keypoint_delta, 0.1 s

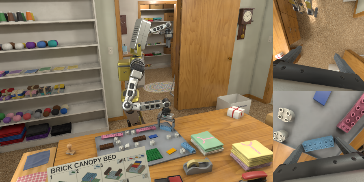R 199 770 1214, 0 100 -1, -86 0 50, 108. L 326 228 1939, 0 100 0, -1 0 100, 110. Base. Camera 795, -2 35 94, 100 4 0

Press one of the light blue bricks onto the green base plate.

R500500500481500512519499489 B500500500
